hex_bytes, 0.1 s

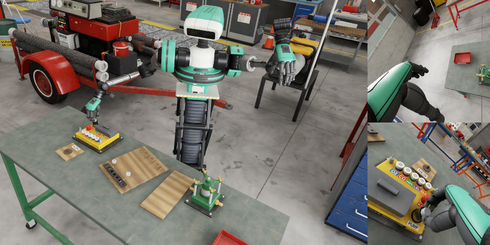R -506 1004 1495, 0 100 0, -55 0 -83, 13, tips 14 33 124, 23 62 125, 6 61 125, -10 43 56, -22 41 51. L 439 460 1098, 0 100 0, -12 0 99, 96, tips 15 12 123, 21 -106 124, 4 -106 125, -13 -107 122, -28 -104 102. Base. Camera 1103, 4 55 83, 100 -7 0

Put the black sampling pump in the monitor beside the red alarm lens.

800800800800800800FF1800800800800800800800800800800800800800800800800800800800800800000800800800800800800800800800800800800800800800800800800
